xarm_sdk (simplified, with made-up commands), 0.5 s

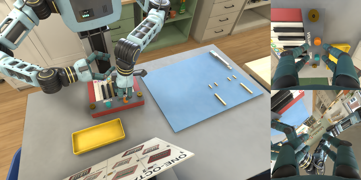R 450 -61 216, -11 98 -16, -77 2 64, 34, tips 19 -25 131, 19 25 131, -19 25 131, -19 -25 131. L 533 -51 101, -3 -20 -98, 98 -18 0, 34, tips 19 25 131, 19 -25 131, -19 -25 131, -19 24 131. Base. Camera 922 -153 630, -57 24 -79, 45 89 -5
right.set_servo_cartesian([449.7, -60.8, 215.9, 103.8, 49.1, -163.3])
right.set_gripper_position(257)
right.move_thumb(18.6, -25.2, 131.3)
right.move_index(18.6, 24.8, 130.8)
right.move_middle(-18.6, 24.8, 130.8)
right.move_ring(-18.6, -24.9, 130.8)
left.set_servo_cartesian([532.8, -51.4, 101.4, 179.8, 11.8, 79.5])
left.set_gripper_position(256)
left.move_thumb(18.6, 24.9, 131.2)
left.move_index(18.6, -24.9, 131.4)
left.move_middle(-18.6, -25.2, 131.2)
left.move_ring(-18.6, 24.4, 131.4)
base.move(0.0, 0.0, 0.0)

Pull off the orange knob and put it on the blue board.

right.set_servo_cartesian([447.3, -117.7, 146.0, 150.2, 23.6, -120.4])
right.set_gripper_position(258)
right.move_index(18.6, 25.3, 131.5)
right.move_middle(-18.6, 25.3, 131.5)
right.move_ring(-18.6, -25.3, 131.5)
left.set_servo_cartesian([532.7, -51.5, 101.6, 179.8, 11.8, 79.5])
left.set_gripper_position(259)
left.move_thumb(18.6, 24.7, 131.3)
left.move_index(18.6, -24.6, 131.5)
left.move_middle(-18.6, -24.6, 131.5)
left.move_ring(-18.6, 24.7, 131.4)
